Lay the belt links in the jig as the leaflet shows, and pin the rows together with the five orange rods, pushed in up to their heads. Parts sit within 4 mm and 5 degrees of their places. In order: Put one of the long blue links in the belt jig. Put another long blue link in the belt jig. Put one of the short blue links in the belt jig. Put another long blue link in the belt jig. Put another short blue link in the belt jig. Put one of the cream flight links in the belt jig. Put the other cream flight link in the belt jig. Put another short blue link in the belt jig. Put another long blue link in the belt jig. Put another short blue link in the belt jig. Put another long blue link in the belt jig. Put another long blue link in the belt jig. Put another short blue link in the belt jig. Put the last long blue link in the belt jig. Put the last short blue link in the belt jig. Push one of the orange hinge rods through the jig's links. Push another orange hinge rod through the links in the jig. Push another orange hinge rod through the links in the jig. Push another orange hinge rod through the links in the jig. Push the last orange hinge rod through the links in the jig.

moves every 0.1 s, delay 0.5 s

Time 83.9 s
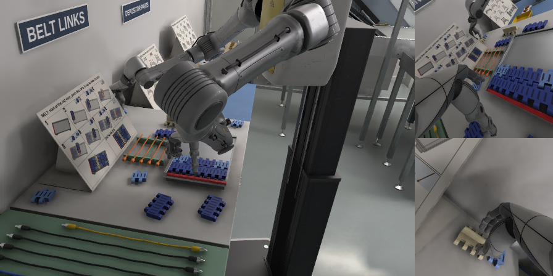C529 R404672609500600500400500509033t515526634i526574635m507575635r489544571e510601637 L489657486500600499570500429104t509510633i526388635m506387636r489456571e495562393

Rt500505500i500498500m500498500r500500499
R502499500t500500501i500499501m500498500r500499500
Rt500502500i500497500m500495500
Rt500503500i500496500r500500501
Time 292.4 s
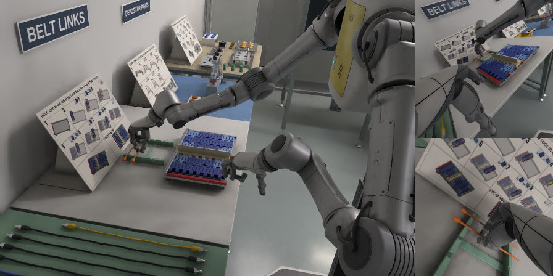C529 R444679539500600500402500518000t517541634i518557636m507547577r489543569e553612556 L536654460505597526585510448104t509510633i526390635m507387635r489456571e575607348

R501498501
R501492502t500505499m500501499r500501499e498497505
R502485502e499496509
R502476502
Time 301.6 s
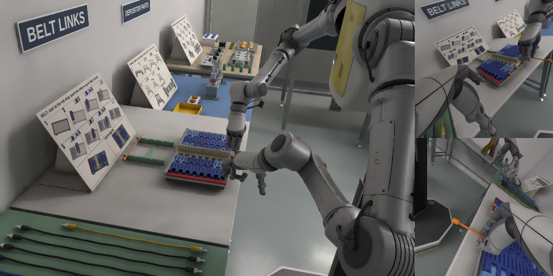C529 R538675540502600500477501403007t516534634i517566636m507548576r489544570e596584617 L536654461504597525585510448104t509510633i526390636m507387635r489456571e575607348

R538499500500498501500m499499501
R528502499m499499501
R516508499499499500500m500499501
R505513499
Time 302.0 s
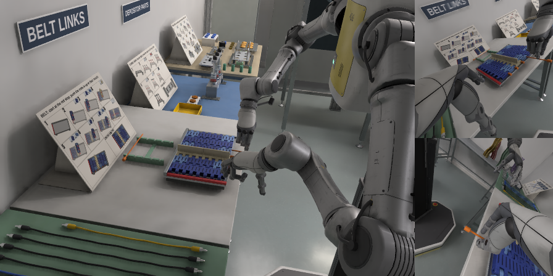C529 R552671539501600500479500402006t516535634i517566636m507548578r489543571e607580621 L536654461505597526585510448104t509510633i526390636m507387635r489456571e575607348

R491510501
R482503502
R476499504
R473499504
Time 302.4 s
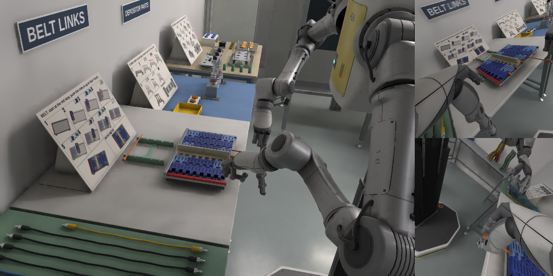C529 R563671539500600500481500402006t516535634i517566636m506547579r489543571e615578622 L536654461504597525585510448104t509510633i526390635m507387635r489456571e574607348

R472499504
R473499504
R474499505
R475499505
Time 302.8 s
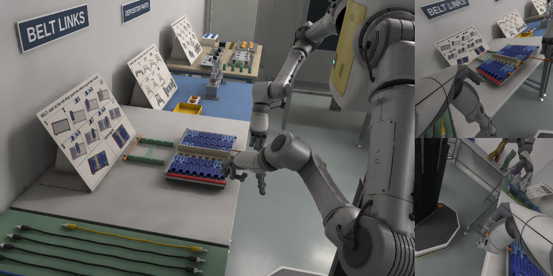C529 R559675540500600499482499402005t516535634i517566636m507547580r489543571e612580621 L536654461504597525585510448104t509510633i526390636m507387635r489456571e574607348

R481498503
R488498501
R495499501
hold
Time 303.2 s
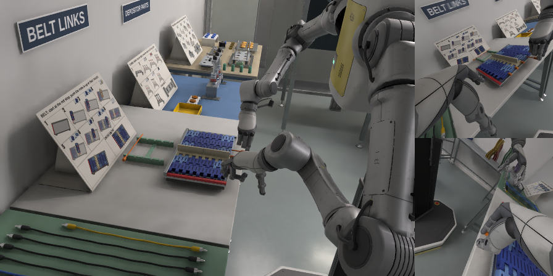C529 R547675542500600499482499402005t516535634i517566636m507547580r489543571e603579620 L536654461504597525585510448104t509510633i526390635m507387635r489456571e574607348

hold
hold
R504492499
R505484498
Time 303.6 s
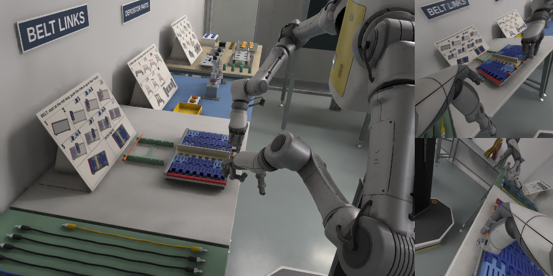C529 R539674544500600499482499402005t516535634i517566636m507547580r489543571e597579620 L536654461504597525585510448104t509510633i526390635m507387635r489456571e574607348

R501479498
R493481498
R479488498500502500500
R466495498500505500500
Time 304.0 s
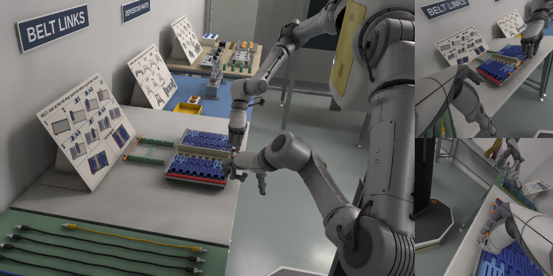C529 R540673544500600499482499402005t516535634i517566636m507547580r489543571e597578620 L536654461505597525585510448104t509510633i526390635m507387635r489456571e575607348

R454499497500513500500
R447500497500520500500
R446500497501526500500
R446500497501529501500
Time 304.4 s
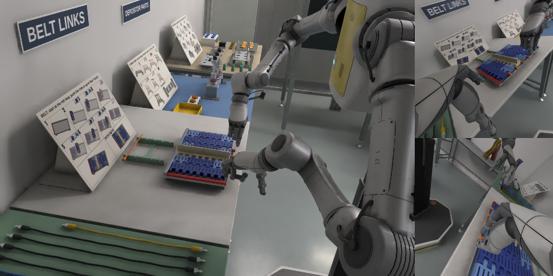C529 R538667544499600500481499402005t516535634i517566636m507547580r489543571e597575621 L536654461504597525585510448104t509510633i526390636m507387635r489456571e575607348

R447500497500530501500
R447500497500530502500
R447501497501530502500
R446501497501530501500
